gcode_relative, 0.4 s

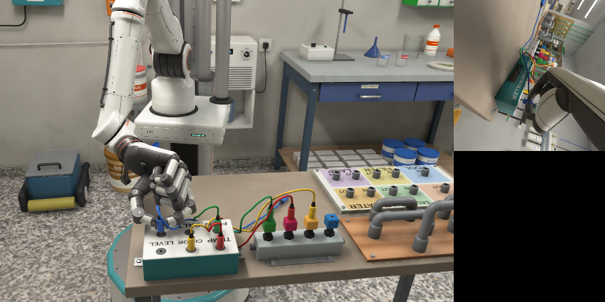R 740 118 83, 94 11 -31, -10 99 5, 0, tips 25 53 154, 26 80 157, 9 64 88, -14 62 79, -31 60 72. Base. Camera 1348 288 547, -90 -7 -43, -9 100 3

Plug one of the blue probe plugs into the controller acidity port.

G91 G1 X0.3 Y0.3 Z-4.7 A0.0 B0.0 C0.0 S0.1
M100 (thumb) 0.2 1.4 -0.5
M100 (index) 0.6 -2.0 -0.8
